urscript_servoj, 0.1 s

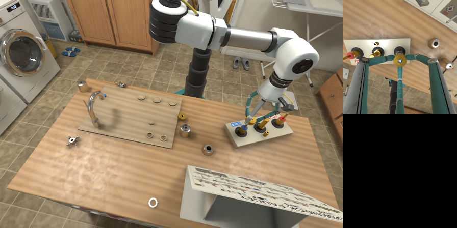R joints 90 51 -96 108 87 -84 -163, 569 -245 140, 1 -1 -100, -76 -65 0, 32, tips 0 -24 198, 21 13 199, -16 10 198. Torso joints 427. Base. Camera 699 -757 698, -47 36 -81, 55 83 5
servoj([1.5765, 0.8898, -1.6833, 1.8876, 1.5153, -1.4703, -2.8452])
rq_move(208)
set_thumb([0.000, -0.024, 0.198])
set_index([0.021, 0.013, 0.199])
set_middle([-0.016, 0.010, 0.198])
set_torso([0.427])
set_base([0.000, 0.000, 0.0000])

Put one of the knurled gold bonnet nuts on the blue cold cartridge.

servoj([1.5685, 0.8950, -1.6874, 1.8966, 1.5064, -1.4625, -2.8401])
rq_move(230)
set_thumb([0.000, 0.002, 0.190])
set_index([-0.012, -0.011, 0.183])
set_middle([0.013, -0.008, 0.184])
